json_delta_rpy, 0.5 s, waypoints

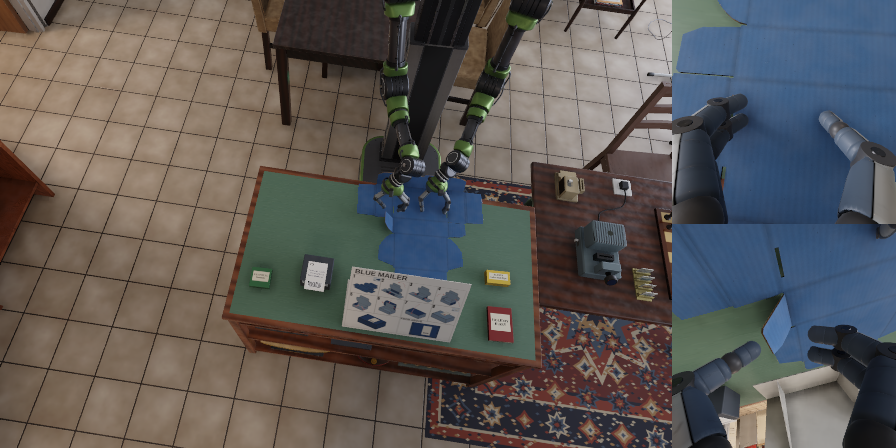R 596 -136 89, 36 12 -93, 11 98 17, 44, tips 0 -31 130, 12 30 131, -12 30 131. L 542 55 22, 58 7 -81, 2 -100 -7, 76, tips 0 47 146, 12 -46 147, -12 -46 147. Base. Camera 1498 -375 1797, -43 1 -90, -9 99 5

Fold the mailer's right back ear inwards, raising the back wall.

{"right": {"position": {"x": 18.4, "y": -5.0, "z": -32.9}, "rotation": {"roll": -5.3, "pitch": 0.5, "yaw": 8.3}, "thumb": {"thumb_x": 0.0, "thumb_y": -0.4, "thumb_z": 0.3}, "index": {"index_x": 0.0, "index_y": 0.1, "index_z": -0.1}, "middle": {"middle_x": 0.0, "middle_y": 0.1, "middle_z": -0.1}}, "left": {"position": {"x": -3.0, "y": 1.4, "z": -16.9}, "rotation": {"roll": -0.2, "pitch": 0.9, "yaw": -0.8}, "grip": 0.59, "thumb": {"thumb_x": 0.0, "thumb_y": 1.2, "thumb_z": 0.4}, "index": {"index_x": 0.0, "index_y": 0.0, "index_z": 0.2}, "middle": {"middle_x": 0.0, "middle_y": 7.0, "middle_z": 1.4}}, "base": {"forward": 0.1, "left": 0.0, "turn_left": 0.0}}
